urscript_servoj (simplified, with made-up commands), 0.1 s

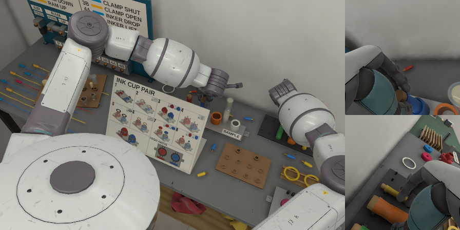R joints 116 28 -112 69 -114 90 -53, 899 -285 58, 5 0 -100, 14 -99 1, 43, tips 21 26 154, 34 90 154, 9 90 154. L joints 130 26 -119 98 69 -84 122, 784 109 124, -2 -1 -100, -67 -74 2, 20, tips 22 -35 153, 34 -74 155, 9 -76 155. Torso joints 466. Base. Camera 40 -209 1059, 51 33 -80, 55 -84 1
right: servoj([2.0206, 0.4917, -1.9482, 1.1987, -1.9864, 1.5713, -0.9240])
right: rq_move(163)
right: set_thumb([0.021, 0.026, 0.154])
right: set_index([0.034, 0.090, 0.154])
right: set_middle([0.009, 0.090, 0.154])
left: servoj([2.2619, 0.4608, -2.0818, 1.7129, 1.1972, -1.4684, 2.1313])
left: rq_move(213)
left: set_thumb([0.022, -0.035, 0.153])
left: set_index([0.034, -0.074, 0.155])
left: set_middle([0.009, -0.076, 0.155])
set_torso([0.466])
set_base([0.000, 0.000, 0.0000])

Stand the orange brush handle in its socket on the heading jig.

right: servoj([1.9997, 0.4885, -1.9544, 1.1918, -2.0007, 1.5478, -0.9176])
left: servoj([2.2565, 0.4563, -2.0984, 1.7131, 1.1887, -1.4527, 2.1467])
left: rq_move(245)
left: set_thumb([0.021, -0.050, 0.151])
left: set_index([0.033, -0.069, 0.152])
left: set_middle([0.008, -0.066, 0.150])
set_base([0.000, 0.000, -0.0001])
